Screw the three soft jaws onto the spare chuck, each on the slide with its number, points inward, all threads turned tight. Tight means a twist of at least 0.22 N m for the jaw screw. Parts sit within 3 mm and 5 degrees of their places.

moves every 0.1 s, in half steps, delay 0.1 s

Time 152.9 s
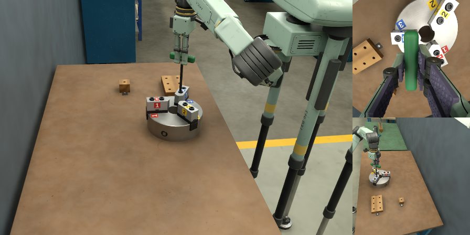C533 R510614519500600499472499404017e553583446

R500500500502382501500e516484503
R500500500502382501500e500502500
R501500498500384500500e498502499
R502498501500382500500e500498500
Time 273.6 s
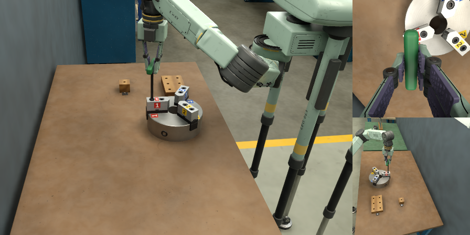C533 R485616503500600500596500472017e546588446

R498502501500624500500e498502499
R497502503500624500500e499496502
R497502503500626500500e502496501
R499502504500624500500e498504499
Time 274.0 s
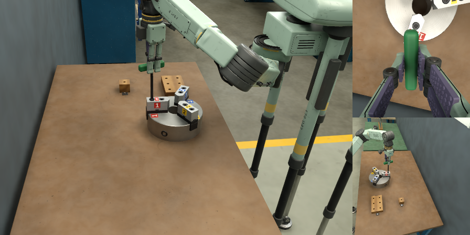C533 R484616504500600500539500408017e546588447

R499502502502626501500e492514498
R501500502502618501500e494512498
R499494502502570501500
R499488502500506500500
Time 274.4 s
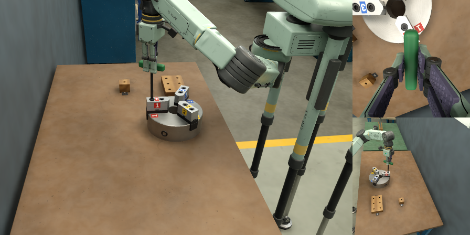C533 R485616504500600500457500410017e545589447

R500486500500446500500
R501494498501404502500
R501498496501386502500
R501500498500384500500
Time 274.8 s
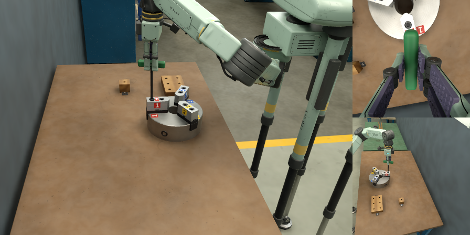C533 R484615504500600500500500400017e548585448

R501498498501382498500e515476506
R499498498500382500500e502498499
R501500498502382501500e502500499
R502500499500384500500e504498499
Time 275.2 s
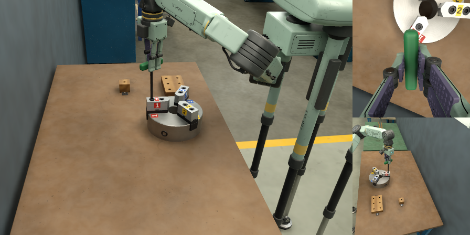C533 R484615504500600500575500433017e551579449

R502500499500382500500e501504498
R502500499500384500500e502500499
R502500499500382500500e504496501
R502498501500384500500e500500500
